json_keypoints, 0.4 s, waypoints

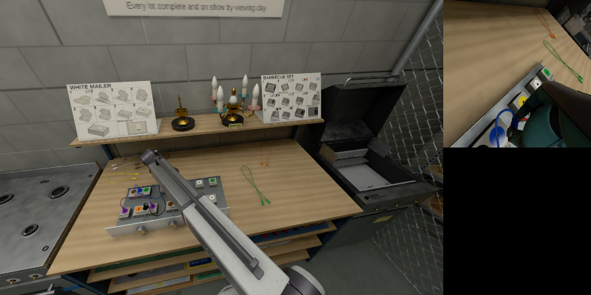R 719 298 80, -7 20 -98, 14 -97 -20, 0, tips 15 40 122, 16 62 122, 7 34 77, -8 28 67, -16 30 58. Base. Camera 38 152 825, 77 -18 -61, -23 -97 0
{"arm": {"points": [726.8, 275.0, 197.8, 717.5, 308.2, 82.5, 720.2, 288.8, 78.4], "thumb": [15.4, 40.3, 121.6], "index": [15.8, 62.1, 122.0], "middle": [6.9, 33.6, 77.1], "ring": [-7.7, 28.2, 66.7], "little": [-16.4, 30.3, 57.8]}, "base": [0.0, 0.0, 0.000]}

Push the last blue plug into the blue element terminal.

{"arm": {"points": [726.7, 275.6, 205.1, 717.4, 308.8, 89.8, 720.1, 289.4, 85.7], "thumb": [15.3, 45.3, 119.6], "index": [16.2, 57.8, 121.1], "middle": [6.7, 32.3, 72.0], "ring": [-8.7, 29.4, 64.4], "little": [-16.6, 31.3, 58.9]}, "base": [0.0, -0.1, 0.000]}
